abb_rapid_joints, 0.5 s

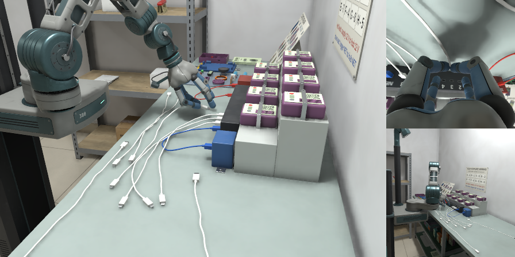R joints 42 -112 32 115 24 13 -2, 459 248 852, 48 15 -86, 37 86 36, 52, tips 0 -15 154, 11 0 152, 0 56 167, -52 0 167. Torso joints 576. Base. Camera 743 -795 1276, -26 86 -44, 96 28 -1
MoveAbsJ [42.5,-112.2,31.9,114.7,24.2,12.5,-2.1], vmax, fine, tool0;
g_MoveTo 51.5;
Set_thumb [0.0,-14.6,153.7];
Set_index [11.3,0.0,151.8];
Set_middle [0.0,55.9,166.7];
Set_ring [-52.4,0.0,167.1];
Set_torso [576.2];
Set_base [0.0,0.0,0.0];

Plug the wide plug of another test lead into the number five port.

MoveAbsJ [41.9,-109.9,35.3,114.4,20.6,9.8,-4.4], vmax, fine, tool0;
g_MoveTo 36.4;
Set_thumb [0.0,-7.8,150.0];
Set_index [3.1,0.0,147.3];
Set_middle [0.0,56.0,166.7];
Set_ring [-52.8,0.0,167.2];
Set_base [0.2,0.0,0.0];
